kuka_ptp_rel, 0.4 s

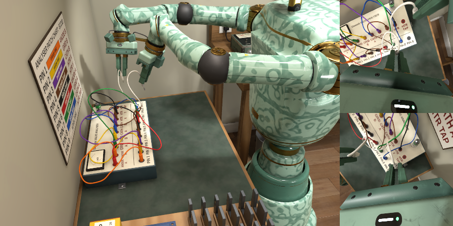R joints 100 29 -83 61 130 -99 -10, 640 -179 212, 14 32 -94, 95 -31 4, 10. L joints 103 -3 -85 70 106 -101 70, 560 -92 218, 37 -10 -92, -55 -83 -13, 10. Torso joints 325. Base. Camera 576 848 699, -9 -82 -56, -99 15 -6

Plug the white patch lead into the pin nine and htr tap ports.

R: PTP_REL {A1 -12.64, A2 -1.39, A3 8.87, A4 -10.59, A5 -1.75, A6 14.64, A7 -17.99}
R: GRIP(0.1)
L: PTP_REL {A1 -10.64, A2 -6.18, A3 -4.65, A4 -6.00, A5 -27.36, A6 21.19, A7 9.36}
L: GRIP(0.1)
